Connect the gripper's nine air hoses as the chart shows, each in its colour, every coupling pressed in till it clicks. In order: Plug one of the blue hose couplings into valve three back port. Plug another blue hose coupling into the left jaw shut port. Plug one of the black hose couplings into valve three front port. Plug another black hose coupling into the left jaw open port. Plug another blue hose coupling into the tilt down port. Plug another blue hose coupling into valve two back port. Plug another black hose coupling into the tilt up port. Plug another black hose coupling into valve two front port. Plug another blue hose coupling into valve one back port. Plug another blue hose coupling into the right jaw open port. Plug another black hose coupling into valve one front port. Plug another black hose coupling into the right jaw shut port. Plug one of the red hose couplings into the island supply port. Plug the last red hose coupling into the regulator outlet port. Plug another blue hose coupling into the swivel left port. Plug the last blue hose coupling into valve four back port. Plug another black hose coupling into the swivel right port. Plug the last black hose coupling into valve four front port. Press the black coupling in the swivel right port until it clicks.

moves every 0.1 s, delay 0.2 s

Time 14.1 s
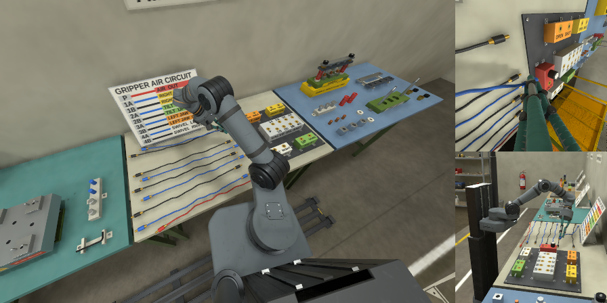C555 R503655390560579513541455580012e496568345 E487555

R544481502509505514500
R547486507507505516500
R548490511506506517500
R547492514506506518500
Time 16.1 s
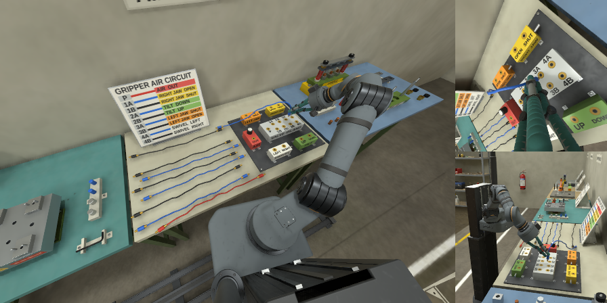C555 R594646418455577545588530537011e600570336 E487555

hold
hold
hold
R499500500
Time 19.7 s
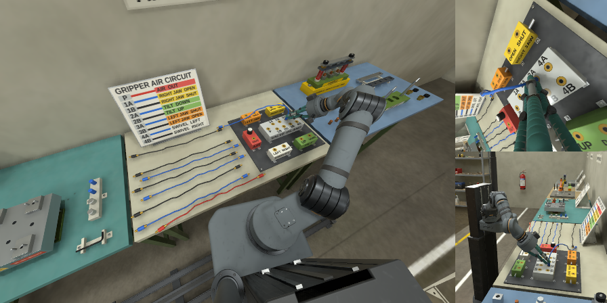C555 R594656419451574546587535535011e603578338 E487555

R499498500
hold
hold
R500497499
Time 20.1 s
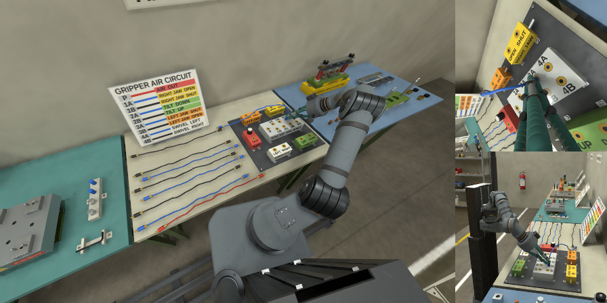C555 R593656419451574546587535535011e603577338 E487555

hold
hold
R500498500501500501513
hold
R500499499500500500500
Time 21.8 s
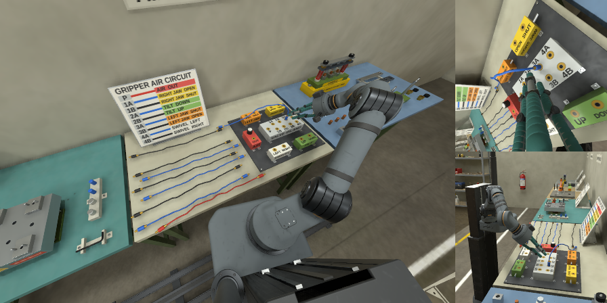C555 R592646410449573545585537537025e603570331 E487555

R452499481504497503500
R450500484502497503500
R449502489500496503500
R448504495497496503500
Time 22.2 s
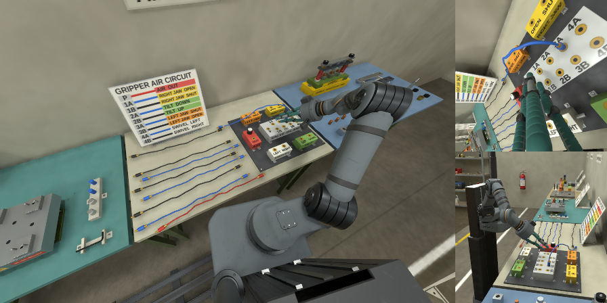C555 R573645402444568548583538542024e596562324 E487555

R449505501494496504500
R450506508491496503500
R451508513488496503500
R452509518486496503500
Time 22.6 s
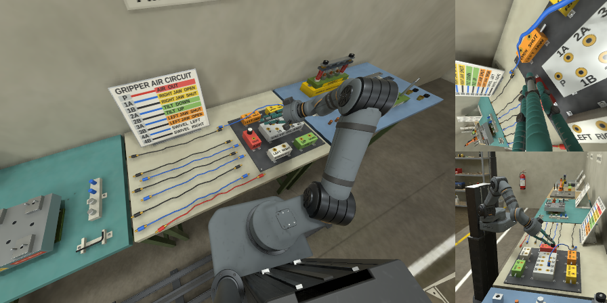C555 R553646401440567543579543544024e586559326 E487555

R454510522485496502500
R456510525484496501500
R457510526483496502500
R457512525483496502500
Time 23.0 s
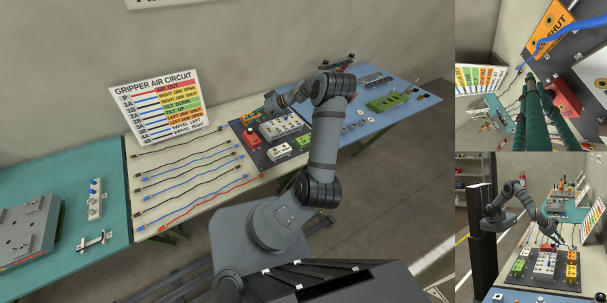C555 R530651409434572521574556538024e575564342 E487555

R459516523483496502500
R463520517484496503500
R470525510486496504500
R478525503489496504500
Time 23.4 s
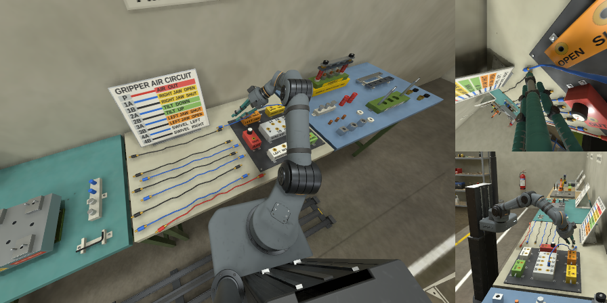C555 R512657419432573496570567526024e562581364 E487555

R486521500493497503500
R492514499496499503500
hold
R500501501500500500500
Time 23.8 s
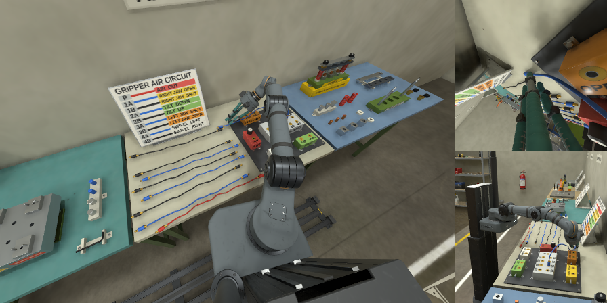C555 R504666420429568481565573518025e553605376 E487555

hold
hold
hold
hold
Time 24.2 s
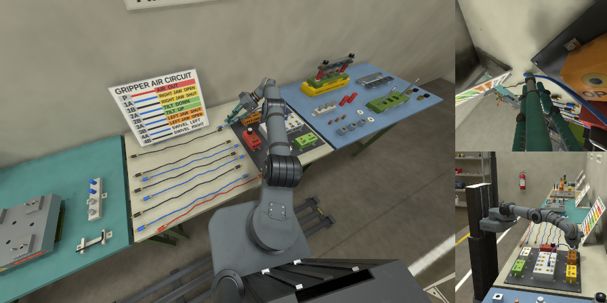C555 R503667420429567480565574518024e552609377 E487555

R501500500
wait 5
R501500500
hold
hold
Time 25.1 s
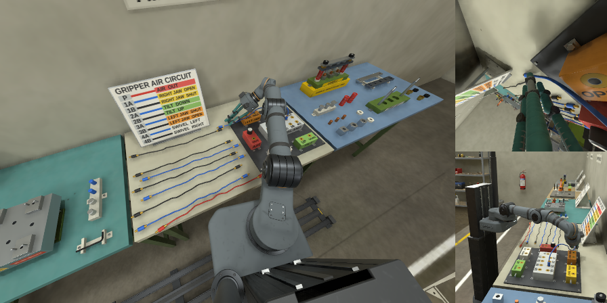C555 R503667420429567481565574518025e552609377 E487555

hold
R494503499500502499496
R488505498501504497500
R484507496501505495500
R484509496502506494500e493476491
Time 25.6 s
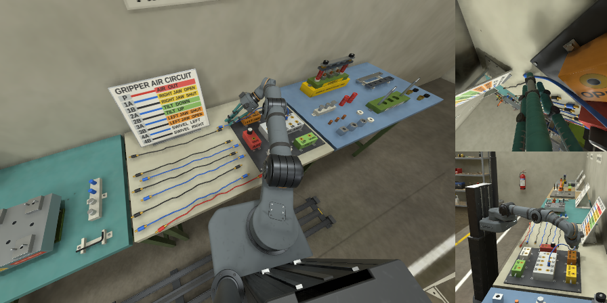C555 R503668420429568481565574517023e552607376 E487555

R486511497
R492510498501502498500
R496508499
R498505500
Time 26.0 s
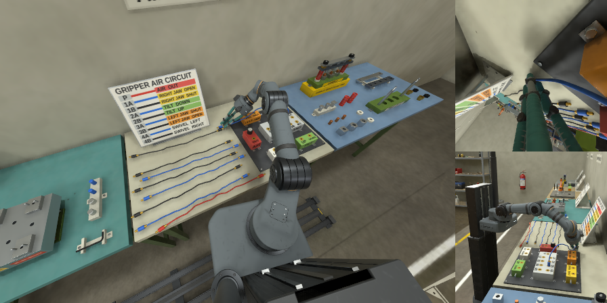C555 R496672419432573487571569514020e549598373 E487555

hold
R499502500500500500500
hold
R499503500500500500480
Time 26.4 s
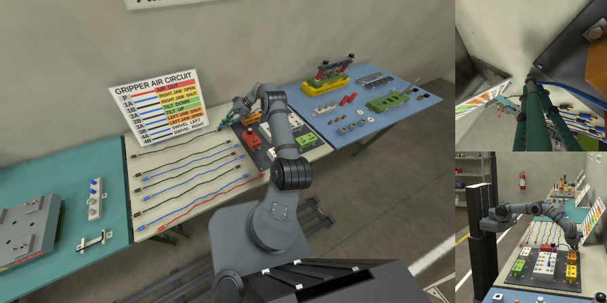C555 R495674418433573488572568513020e548598373 E487555

hold
hold
R499501500
hold
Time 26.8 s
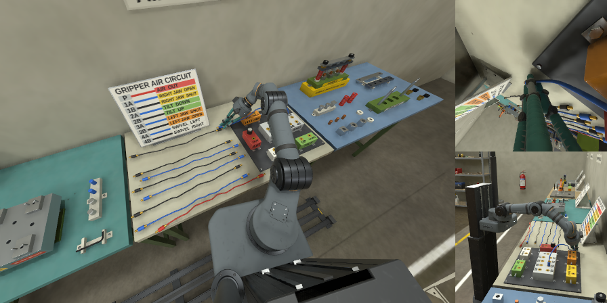C555 R495674418433573488572568513014e548598373 E487555

hold
hold
hold
hold
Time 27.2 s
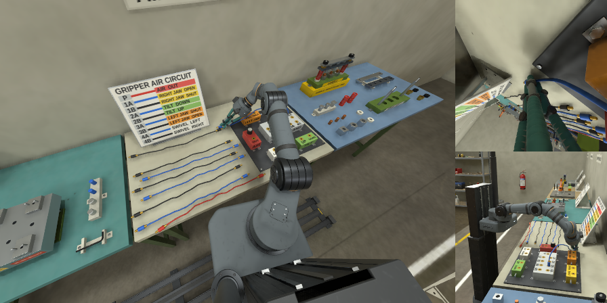C555 R495674418432573488572569513012e549598373 E487555

hold
hold
hold
hold
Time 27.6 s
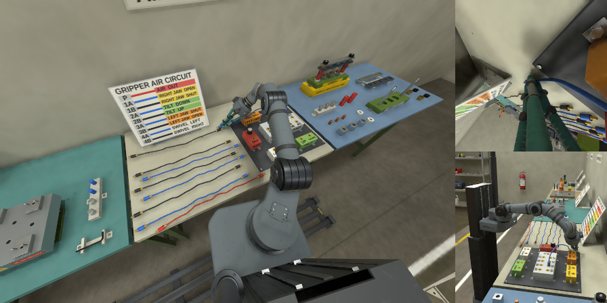C555 R495674418432573488572569513012e549598373 E487555

R502497501501499495500
R506491503503499490500
R512483505504499485500
R517478506505498481500
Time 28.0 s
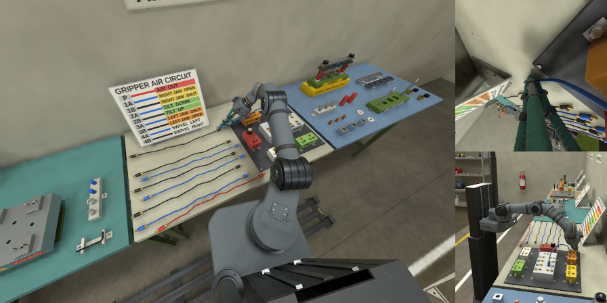C555 R495674418434574488573567514012e548597372 E487555

R523476508506497477500
R527476509506498475500
R530475511506498474500
R531475511506498473500
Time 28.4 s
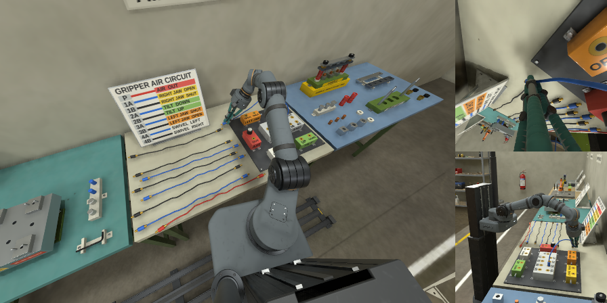C555 R502665421457590493588544520011e542585369 E487555

R531477511506498473500
R530478511506498473500
R530480511506498473500
R529482512507497474500
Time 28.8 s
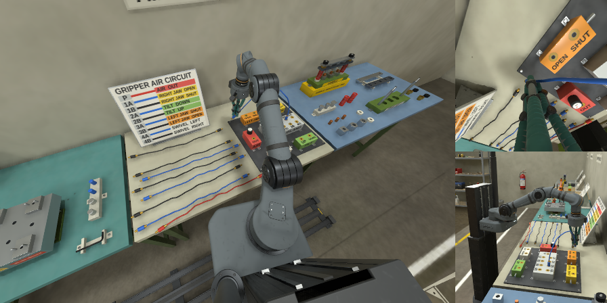C555 R516655425493600501597506525011e533578367 E487555

R524487511506497477500
R520491510506498481500
R519495510506498482500
R520499510506497481500
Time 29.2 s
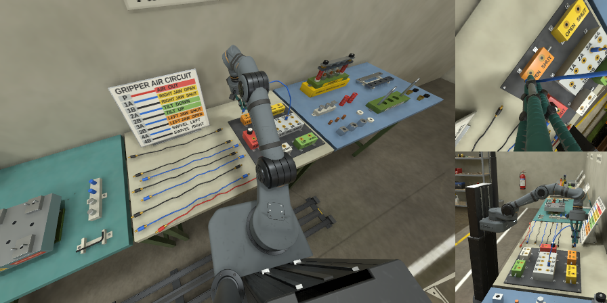C555 R527648430528595511591469528011e523576366 E487555

R521505510506497479500
R521509510506498480500
R517510508505498483500e493517502
R513509505503498488500
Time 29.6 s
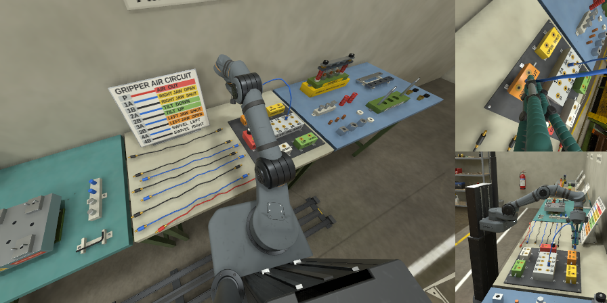C555 R536647434553582521578443527011e518578365 E487555

R508505503502499494500
R502502501
hold
hold
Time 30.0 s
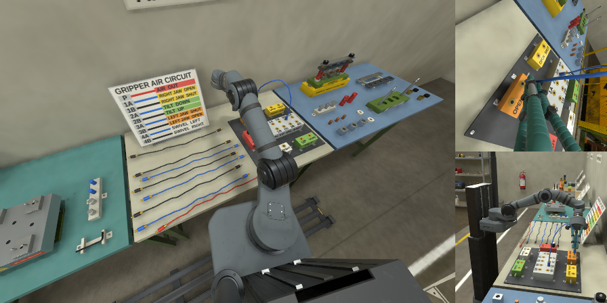C555 R542651437567570526565428525011e516583366 E487555

hold
R501502499499500503500
R502504497498500505500
R502504496497500507500
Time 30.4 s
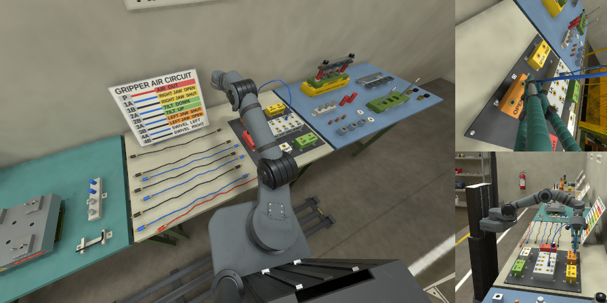C555 R542651437567570526565428525011e516583366 E487555

R501504497497500507500
R501505499
R500506500
R499506500
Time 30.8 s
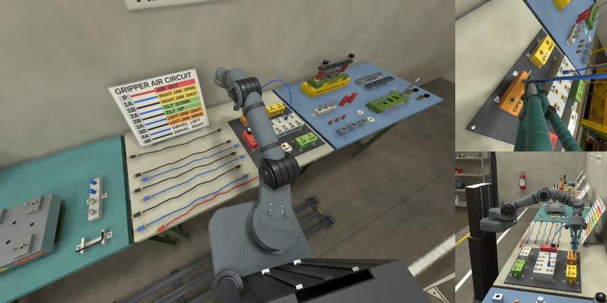C555 R542652436561575524570434527011e519581366 E487555

R500506500
R500507500
R500508499
R500507499
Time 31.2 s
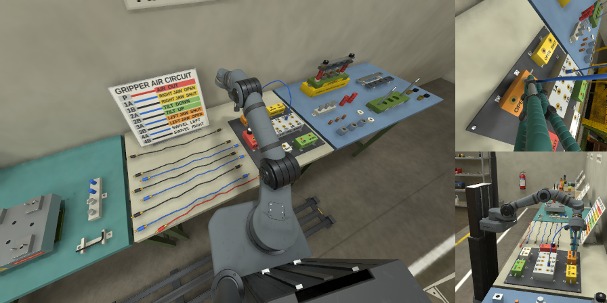C555 R543655436560576524571436527011e520582366 E487555

hold
R501504500
hold
hold
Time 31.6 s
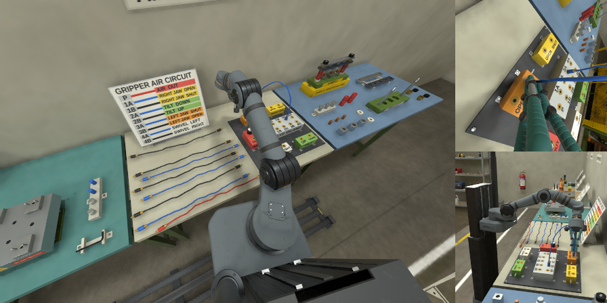C555 R543656436560576524571435527011e520583366 E487555

R501507500499500502500
R501510500499500504500
R501514500
R501516500499501502500
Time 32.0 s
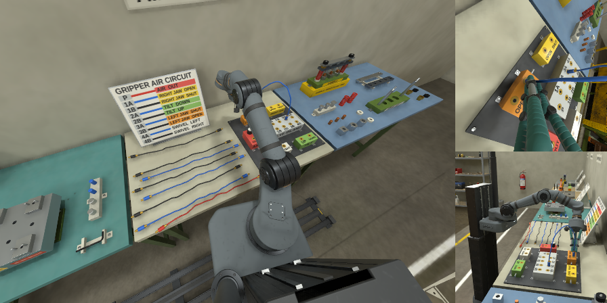C555 R543656436560577524572436527011e520583367 E487555

R501516501
R500512500
R500508500
R499504499498500501500
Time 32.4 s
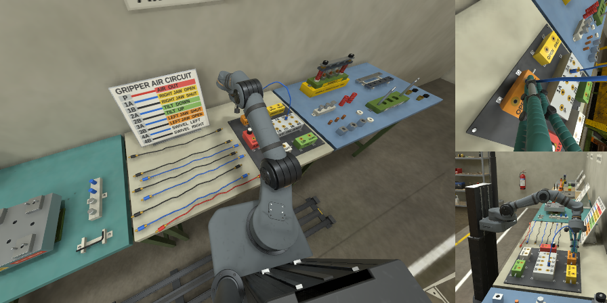C555 R543658437558577524573437526011e521583367 E487555

R499503499
hold
hold
R499502499
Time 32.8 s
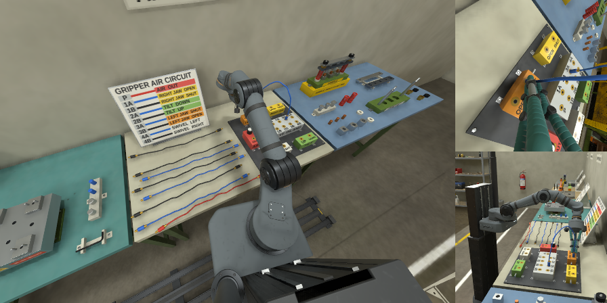C555 R543658436558578524573437527011e520583366 E487555

R499501499
R499500499
R499499499
R499499499500500500500
hold
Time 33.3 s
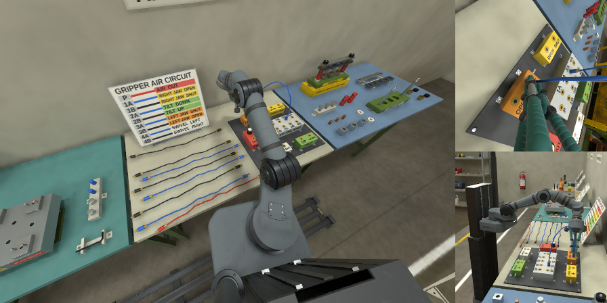C555 R543658436558578523573437527011e521583366 E487555

hold
R499499499500500500514
hold
hold
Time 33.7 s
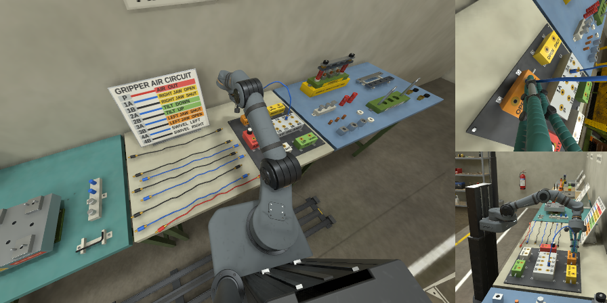C555 R543658436558578524573437527012e521583366 E487555

hold
R500500500
R495494498498498499500
R489486495496495497500
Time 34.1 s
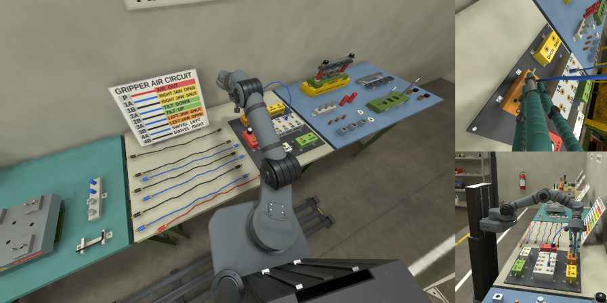C555 R543657436558578524573437527025e521582366 E487555

R480481490495490496500
R472480485493486495500
R466486479492484494500
R460495474492482494500
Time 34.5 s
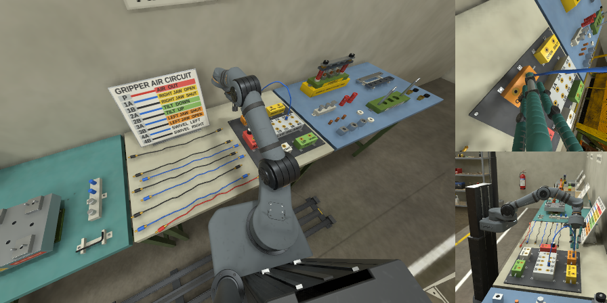C555 R536651433558577526567436539025e518579363 E487555

R457503473491481494500
R456506473490481493500
R455508475490482492500
R454509476490483491500
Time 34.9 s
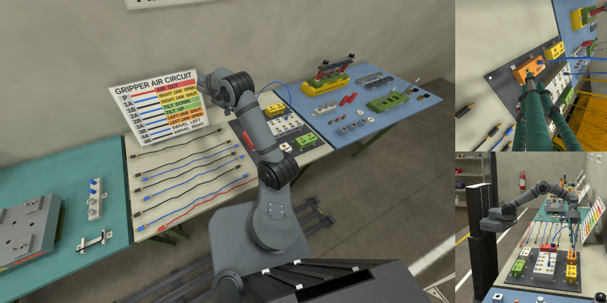C555 R519650422557575532547437562025e509571355 E487555

R454510478489484489500
R454510480489485488500
R453512481488486488500
R454513481489485488500
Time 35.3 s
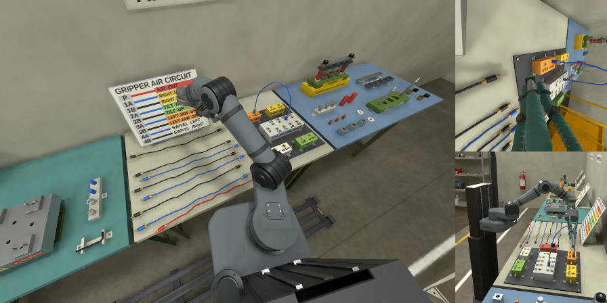C555 R499653412559572536519444581025e495573349 E487555

R461518484490486489500e465524491
R470523487491488491500
R483524493493491494500
R492521498496494497500
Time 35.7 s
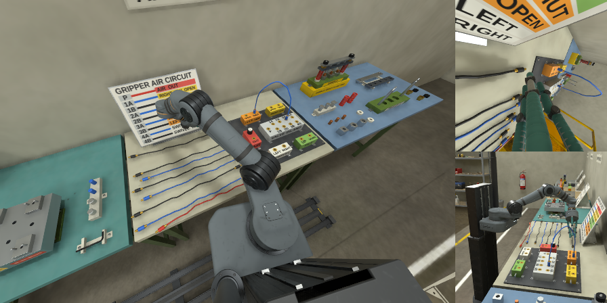C555 R481660405563568537492457590025e477581346 E487555

R498512500499497499500
hold
hold
hold
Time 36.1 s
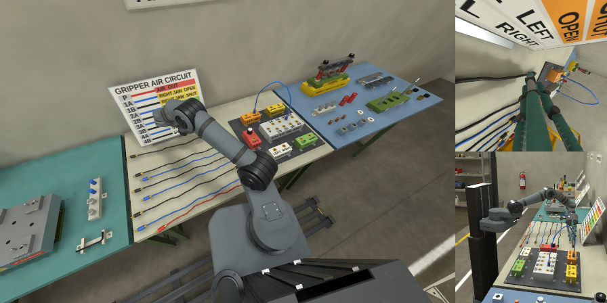C555 R478667403564566539483463591025e471588345 E487555

hold
R505503503500501500495
R510506506500502499500
R514510508500503499500
R513511508501504499500
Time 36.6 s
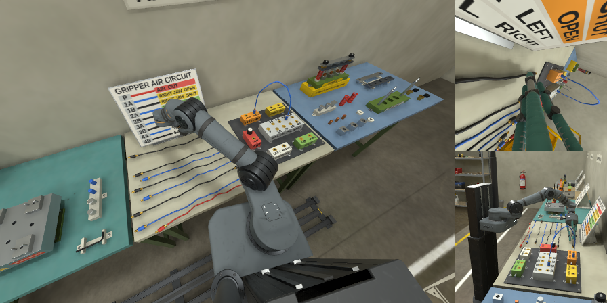C555 R478667404564566539484462591025e472588345 E487555

R511511506
R507510504500501500500
R504508502
R502505501
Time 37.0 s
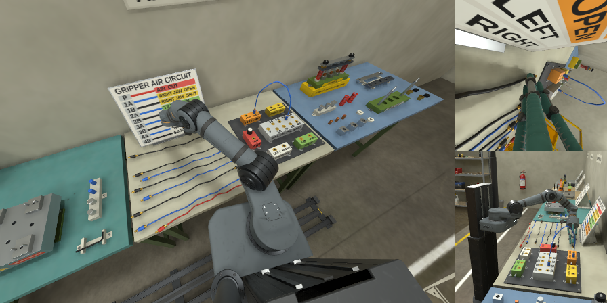C555 R484672407567565536488462592020e473593349 E487555

R500503500
hold
hold
R500502500500500500490
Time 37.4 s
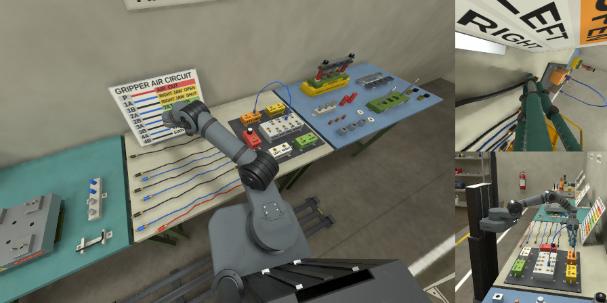C555 R485674408567565536488462592020e473594350 E487555

R500502500500500500490
R500502500500500500490
R500501501500500500485
hold
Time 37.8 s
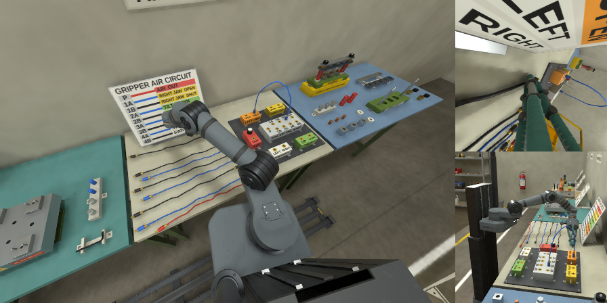C555 R485674407567565536488462592014e473594350 E487555

hold
hold
hold
hold
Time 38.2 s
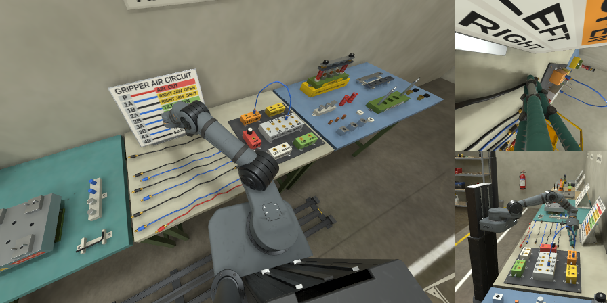C555 R485674408567565536488462592012e473594350 E487555

hold
R502495500500502504500
R506489500501505509500
R512482501502509514500
R517478501503512517500
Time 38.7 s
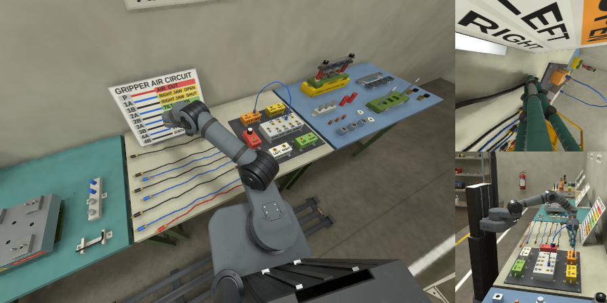C555 R485674407566566535490462592011e475593350 E487555

R524476503503514520500
R532476505503515522500
R537477507503516522500
R538478508502517522500
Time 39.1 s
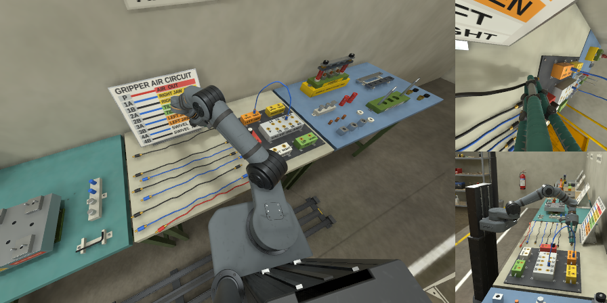C555 R492665408554579529514457589011e490578350 E487555

R537478508502517522500
R538478508503517522500e561479493
R541479507503516522500
R543479507503516522500
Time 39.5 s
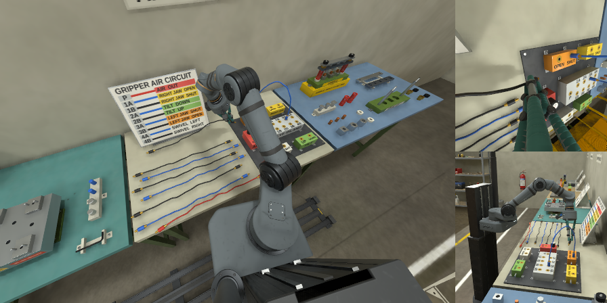C555 R508655411531592523548464580011e515565349 E487555

R546481506503515521500
R549483505504514520500
R551485503504513519500
R553488501504511518500
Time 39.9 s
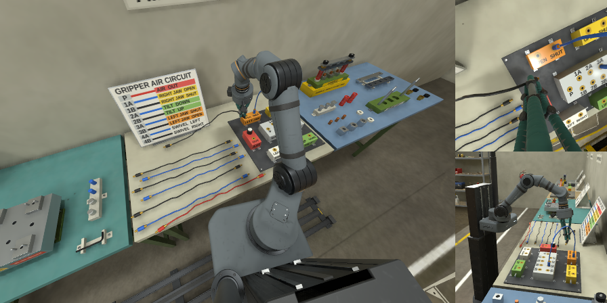C555 R526647414506597523575480563011e541557344 E487555

R553491499504509515500
R554494497504508514500
R553497496504506512500
R554499495503505511500
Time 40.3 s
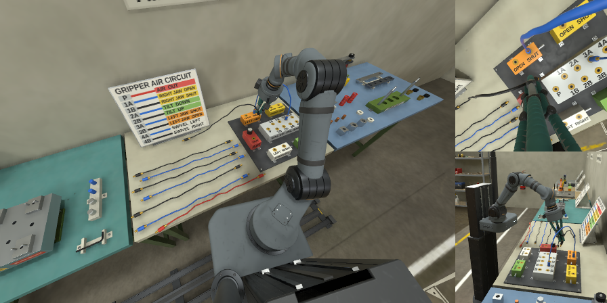C555 R548641414486594530588498548011e562554336 E487555

R554501494503505510500
R553502494504504509500
R553502493504504509500
R551503493504504510500
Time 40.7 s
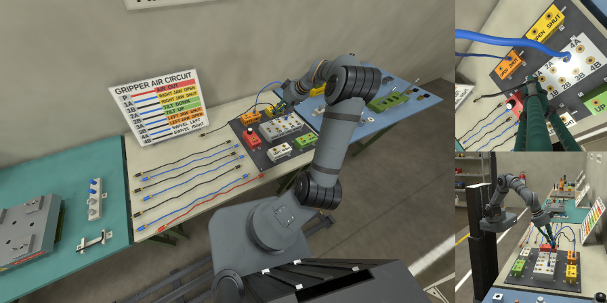C555 R571640412473589537591511541011e579556331 E487555

R543510494504505511500
R533517496504507512500
R519520498504507512500
R508519500503506510500
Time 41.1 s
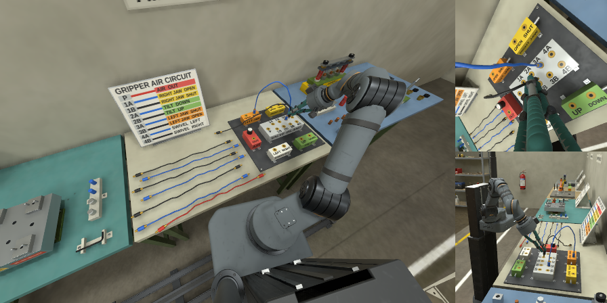C555 R592642410463582544591522536011e595561328 E487555

R502512500501504505500
hold
hold
hold
